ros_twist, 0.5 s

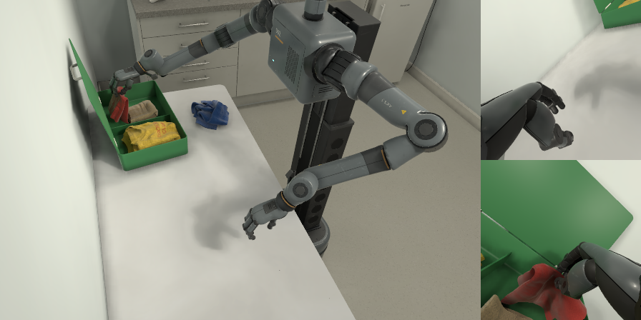R 665 -499 127, 42 2 -91, 91 6 42, 0, tips 17 42 121, 25 58 124, 6 59 124, -13 55 121. L 364 388 137, 0 0 -100, -99 17 0, 46, tips 17 -16 123, 26 -78 124, 6 -79 125, -15 -78 121. Base. Camera 724 977 1106, -30 -65 -70, -93 38 5

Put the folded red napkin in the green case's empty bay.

right_twist: {linear: {x: -0.077, y: 0.012, z: -0.031}, angular: {x: 0.00, y: 0.03, z: 0.00}}
right_gripper: {position: 0.000}
right_thumb: {thumb_x: 0.000, thumb_y: 0.000, thumb_z: 0.000}
right_index: {index_x: 0.000, index_y: 0.000, index_z: 0.000}
right_middle: {middle_x: 0.000, middle_y: 0.000, middle_z: 0.000}
right_ring: {ring_x: 0.000, ring_y: 0.000, ring_z: 0.000}
left_twist: {linear: {x: 0.000, y: 0.000, z: 0.000}, angular: {x: 0.00, y: 0.00, z: 0.00}}
left_gripper: {position: 0.046}
left_thumb: {thumb_x: 0.000, thumb_y: 0.000, thumb_z: 0.000}
left_index: {index_x: 0.000, index_y: 0.000, index_z: 0.000}
left_middle: {middle_x: 0.000, middle_y: 0.000, middle_z: 0.000}
left_ring: {ring_x: 0.000, ring_y: 0.000, ring_z: 0.000}
cmd_vel: {linear: {x: 0.000, y: 0.000}, angular: {z: 0.000}}
